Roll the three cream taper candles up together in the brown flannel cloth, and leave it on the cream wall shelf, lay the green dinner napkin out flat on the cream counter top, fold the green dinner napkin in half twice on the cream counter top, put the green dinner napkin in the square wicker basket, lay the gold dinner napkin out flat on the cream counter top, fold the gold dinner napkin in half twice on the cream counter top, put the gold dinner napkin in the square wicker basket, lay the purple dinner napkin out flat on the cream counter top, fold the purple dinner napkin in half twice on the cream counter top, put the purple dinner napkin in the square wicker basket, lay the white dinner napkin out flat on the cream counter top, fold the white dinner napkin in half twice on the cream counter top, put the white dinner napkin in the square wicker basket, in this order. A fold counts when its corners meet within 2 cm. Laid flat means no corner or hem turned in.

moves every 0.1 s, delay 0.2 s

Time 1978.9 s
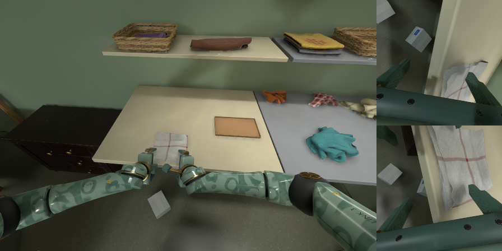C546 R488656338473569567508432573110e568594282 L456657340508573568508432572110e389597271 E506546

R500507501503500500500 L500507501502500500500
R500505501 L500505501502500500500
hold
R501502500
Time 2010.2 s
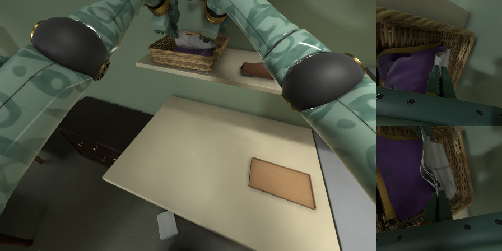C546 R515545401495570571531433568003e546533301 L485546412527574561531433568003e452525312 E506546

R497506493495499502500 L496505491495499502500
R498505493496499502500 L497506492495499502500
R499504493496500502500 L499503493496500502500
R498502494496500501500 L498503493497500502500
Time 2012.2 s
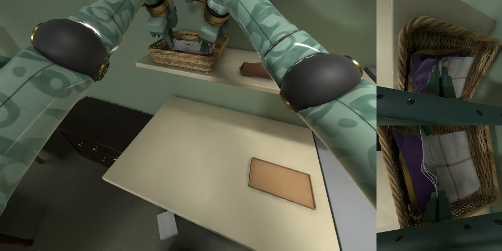C546 R512550393486582556533450580003e545534301 L481551403519587546533450580003e451525312 E506546

R500499497499499500509 L499499496499499500500
R500498498499499500511 L501499497499500500512
R500498499500500500500 L501499499
L500498499500500500500
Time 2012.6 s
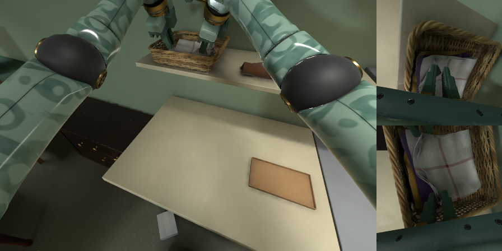C546 R511550392485582555532451581012e546534301 L480551402518587545532451581024e448530314 E506546

hold
hold
R500497498 L499498499
R499495497 L499495497
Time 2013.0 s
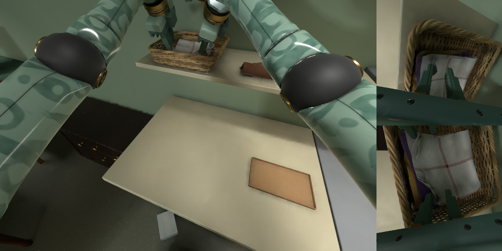C546 R511550392485582555532451581024e546534301 L480551401518587545532451581024e448530314 E506546

R499492496500499500500 L498491495500499500500
R498490495 L498490494
R498489495500499500500 L498489494500499500500
R498488495 L498489494
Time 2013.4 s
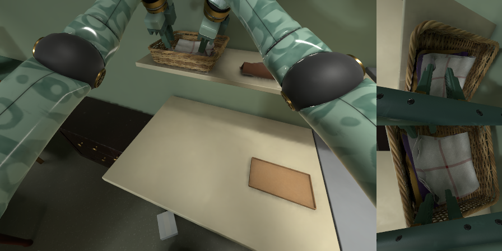C546 R511547391485582555531451582024e546533301 L480548400518587545531452582024e447530314 E506546

R499488496 L498488495501500500500
R499489496501500500500 L498488496
R498489496502500500500 L498489497501500500500
R499488496502501499500 L499488497502501499500
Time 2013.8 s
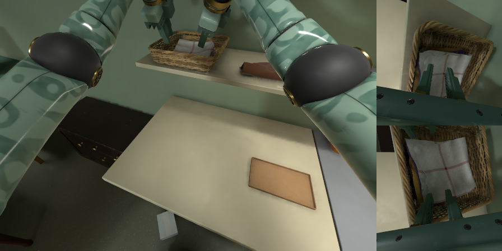C546 R510543389484582555531451582024e545530300 L479543398517587546531451581024e446530314 E506546

R499486496 L500487497
R498486496501501500500 L499487497501501500500
R498484495502502500500 L499484497501502500500
R499482495502502499500 L500482497502502499500
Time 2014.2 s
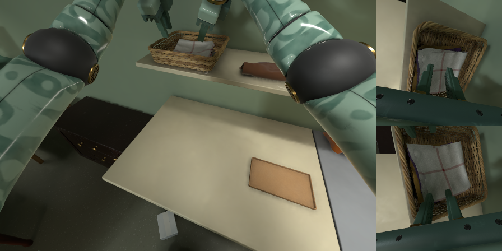C546 R509537388486581557531449580024e545529300 L478538397519586548531449580024e445529314 E506546

R498484496501502499500 L500483498501502499500
R498487497 L500487499501502500500
R499492498500501500500 L500492499
R501497499 L500497499
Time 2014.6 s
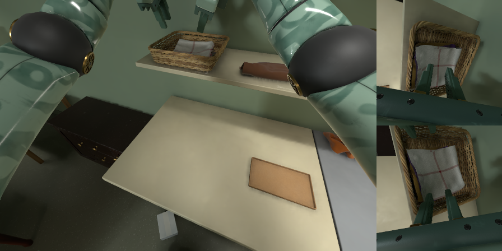C546 R509531386488580559533447578024e544525299 L478531397521585548533447578024e445524313 E506546

hold
hold
hold
hold
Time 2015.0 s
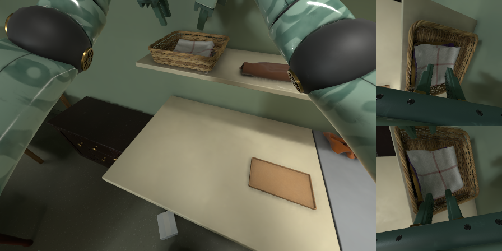C546 R509530386488580559534447578024e543523298 L478530397521585549534447578024e446522312 E506546

L500501500500500500495
L501504501500500500490
L502508502499500500500
L503511503499500500495
L503513504
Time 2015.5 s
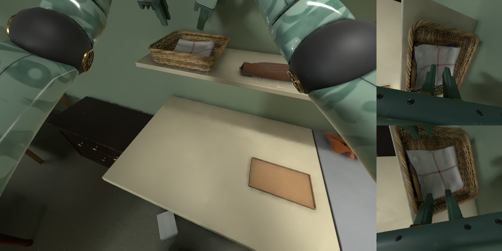C546 R509530386488580559534447578024e543523298 L478532397521585548534447578014e446522312 E506546

L503515504499500501500
L504516504
L505516504499500500491
L504515504
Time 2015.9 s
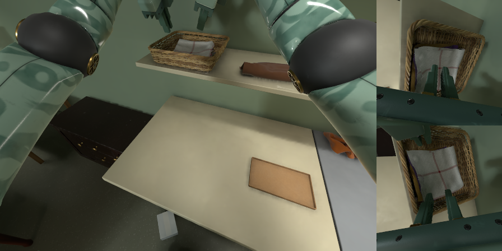C546 R509530386488580559534447578024e543523298 L480538399520586547534449579009e447524312 E506546

L503514503
L502513502499500501500
L501513502
L502513501
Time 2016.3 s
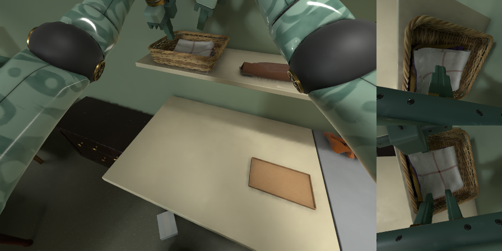C546 R509530386488580559534447578024e543523298 L481545401520586546534450579000e449526313 E506546

L502513501499500500500
L502512501
L502510501
L501508500
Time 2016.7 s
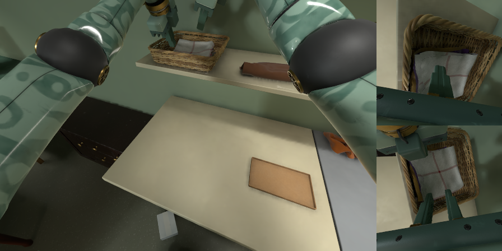C546 R509530386488580559534447578024e543523298 L482551402519587544535451580000e450528313 E506546

L500505500499500501500
L500502500
L501499499500500500500
hold
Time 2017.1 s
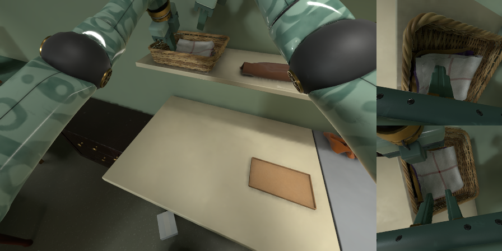C546 R509530386488580559534447578024e543523298 L483554402519588544535452581000e451530313 E506546

hold
hold
hold
L500501499
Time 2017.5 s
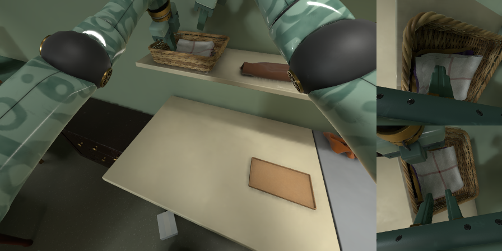C546 R509530386488580559534447578024e543523298 L483554402519588544535452581000e451529313 E506546

L500503499
L500504499
L500503499
hold
hold
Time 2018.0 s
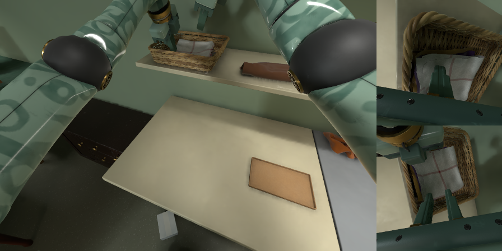C546 R509530386488580559534447578024e543523298 L483555402519588544535452581000e450531313 E506546

hold
L500500500
L500501500
L500502499
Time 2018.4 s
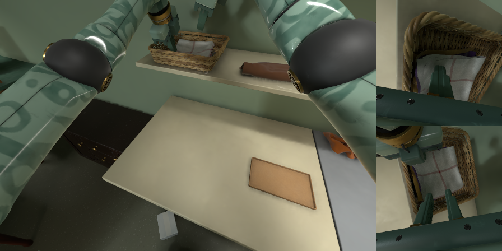C546 R509530386488580559534447578024e543523298 L483556402519588544535452581000e450532314 E506546

L500502499
hold
hold
hold
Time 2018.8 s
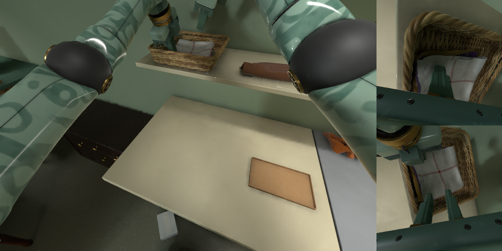C546 R509530386488580559534447578024e543523298 L483557402519588544535452581000e449533314 E506546

L500500499
L500501499
hold
L500501499
L500501499
hold
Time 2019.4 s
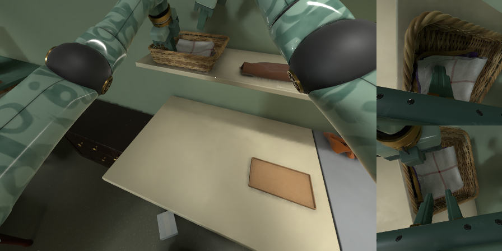C546 R509530386488580559534447578024e543523298 L483557402519588544535452581000e449534314 E506546

hold
hold
L499500499
hold
L498500499
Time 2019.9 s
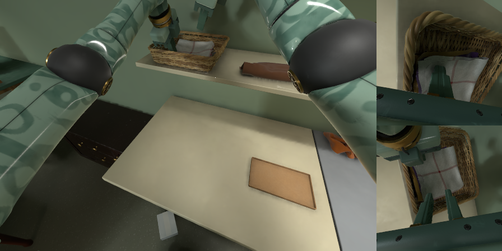C546 R509530386488580559534447578024e543523298 L483558402519588544535452581000e449534314 E506546

L498499499
L498499498
L498499498
L497499498
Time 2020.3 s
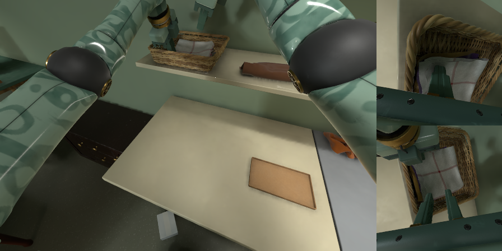C546 R509530386488580559534447578024e543523298 L482558402519588544535452581000e448535314 E506546

L497500498
L498500498
hold
L499499499
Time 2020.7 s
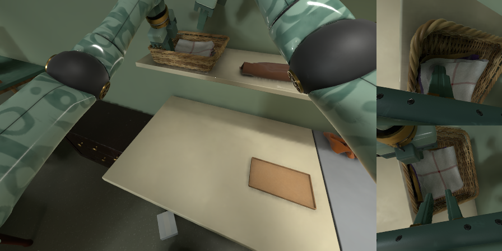C546 R509530386488580559534447578024e543523298 L481558401519588544535452581000e446537315 E506546

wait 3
L500498499
L500497499
L499496499
L500496499
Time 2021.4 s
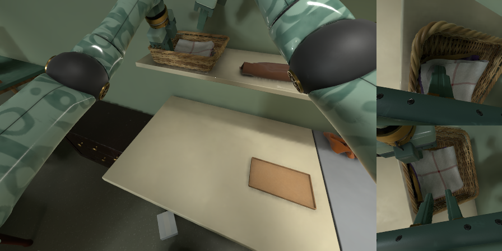C546 R509530386488580559534447578024e543523298 L480558401519588544535452581000e446537315 E506546

L501495500
L503494500
L504494501
L505494501
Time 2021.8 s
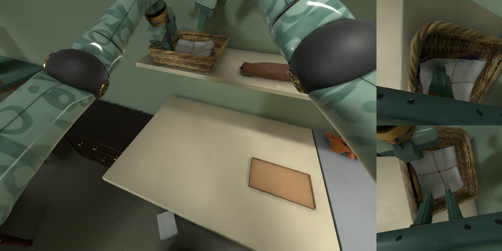C546 R509530386488580559534447578024e543523298 L480556401519588544535452581000e447536315 E506546

L505495501
L503496500
L501497500
L500498500
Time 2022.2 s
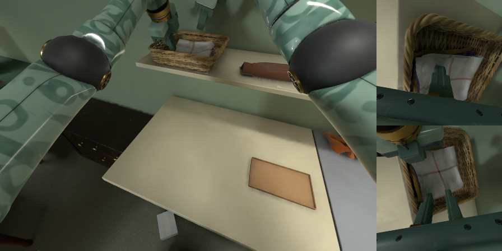C546 R509530386488580559534447578024e543523298 L482554402519588544535452581000e450530313 E506546

hold
hold
L500497499
L500493499
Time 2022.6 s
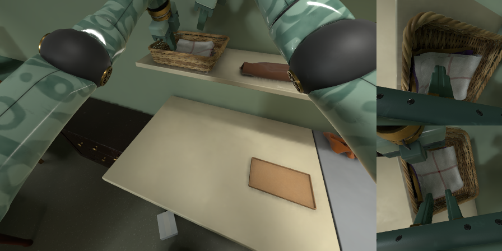C546 R509530386488580559534447578024e543523298 L483554402519588544535452581000e451529313 E506546

L499488498501500500500
L499485497
L498485497501500499500
L498484497501500499510
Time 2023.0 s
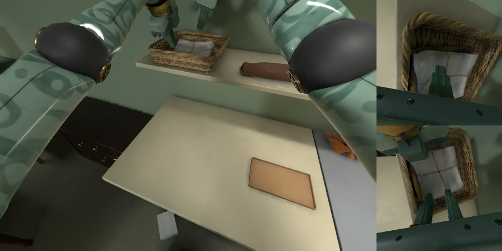C546 R509530386488580559534447578024e543523299 L482550402519587545535452580000e451526312 E506546

L497483496501500500508
L497481496501500500512
L496481495502500500500
L496480494502500499518
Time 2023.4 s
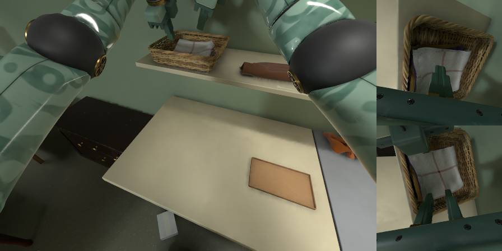C546 R509530386488580559534447578024e543523298 L481543401520587546535450580000e451524312 E506546

L495481495
L496483496501500499506
L497487496
L497491497501500500500
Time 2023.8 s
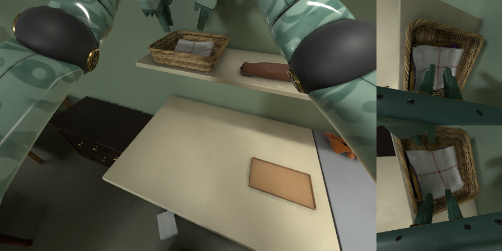C546 R509530386488580559534447578024e543523298 L480535399521586547534448579024e449522312 E506546

hold
hold
L501499499
hold
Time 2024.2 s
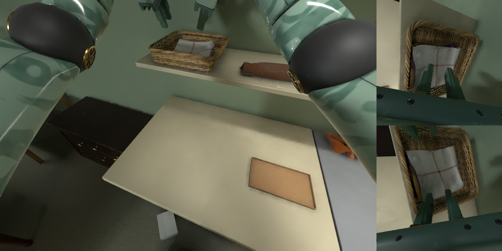C546 R509530386488580559534447578024e543523298 L479532398521585549534447578024e447521312 E506546

R500499498501500500504 L500499498500500500504
R499498497 L499498497
R499498494500500500504 L498497495500500500504
R498496490e506503502 L495496491e487511504
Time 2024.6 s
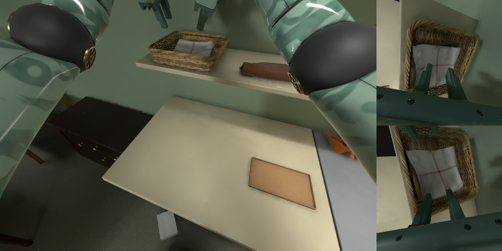C546 R509530386488580559534447578028e544524299 L479532398521585548534447578028e447521312 E506546

R497496486500500500504e509505503 L493494488500500500504
R496496483 L491494485
R496496481500500500504 L491494483500500500504
R497497481 L491496483500500500500
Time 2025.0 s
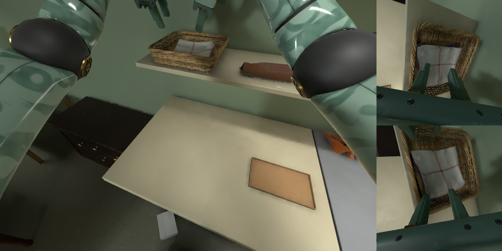C546 R508529381488579560534447578036e546526300 L477530394521585549534447578036e443526313 E506546

R498497481499500500509 L490497483500500500509
R498499480500500500500 L490498482
R498501478501500499509 L489500481500500499509
R500502476501500499500 L487501480501500499500e475514500
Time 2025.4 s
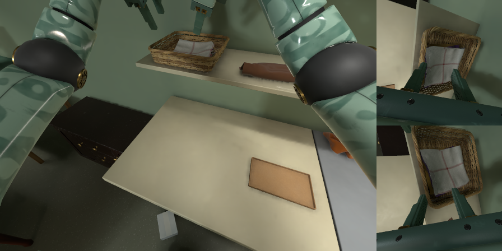C546 R506527373488579560534447578049e550530301 L472529387521584550534446577049e437532315 E506546

R501503474501500499508 L486502478502500499508e466510498
R503504472501500499500 L485504476e459506494
R504505470502500499509 L484505474501501499509e459505492
R504506470502500499500e527494498 L484506474501501499500
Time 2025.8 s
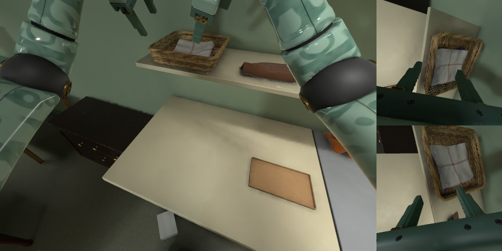C546 R506528363489578562533444576066e555535301 L467529378522582552533443576066e426538315 E506546

R504507469502500499509e530488496 L484506474501500499509
R505507470501500499500e525491496 L484506475502500498500
R505506471501500499509 L484506476502500498509
R505505473501500499500 L485505478501500499500
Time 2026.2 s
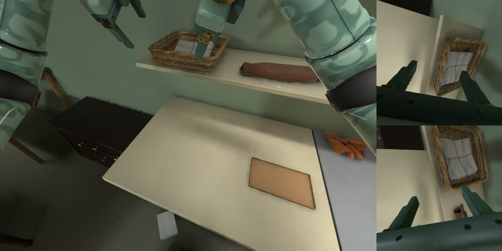C546 R507531350491575565532440573084e566535301 L460532368523580555532441574084e410541312 E506546

R504505475502500499508 L486504480501500499508
R504505478 L489504482502501499500
R504504483501500499509 L491504486502501499509
R503503488501500499500 L493503491
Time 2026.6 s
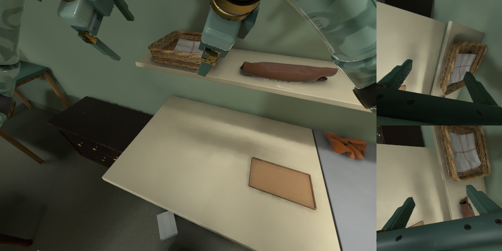C546 R509534339492573568531437571101e574531299 L454534358525578558531437572101e398545307 E506546

R501502493501500499500 L496501494500500500500
R501500496 L498500496
hold
hold
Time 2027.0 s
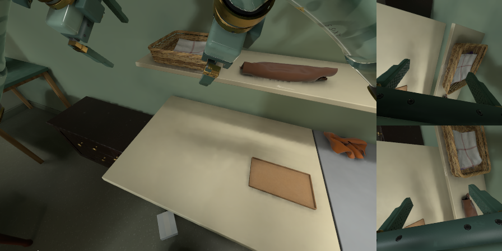C546 R510535334493572569531436570110e578529297 L451535355525577559531436570110e393546304 E506546

hold
hold
hold
L501500500
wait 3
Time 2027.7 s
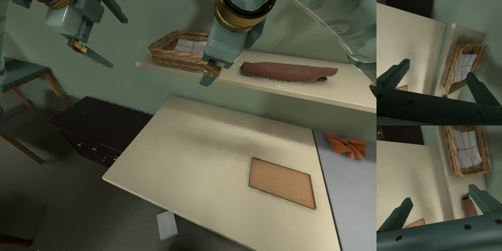C546 R510535334493572569531436570110e578528297 L451535355525577559531436570110e393546304 E506546

hold
hold
hold
hold
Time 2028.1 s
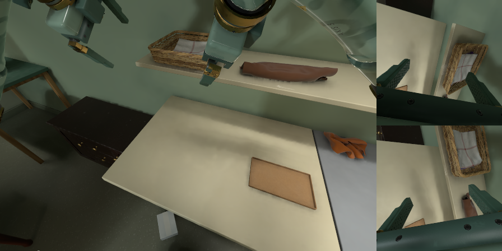C546 R510535334493572569531436570110e578528297 L451535355525577559531436570110e393546304 E506546

hold
hold
hold
hold
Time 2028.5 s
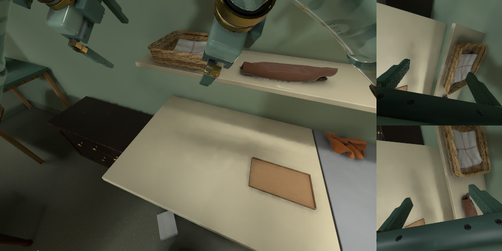C546 R510535334493572569531436570110e578528297 L451535355525577559531436570110e393546304 E506546

done
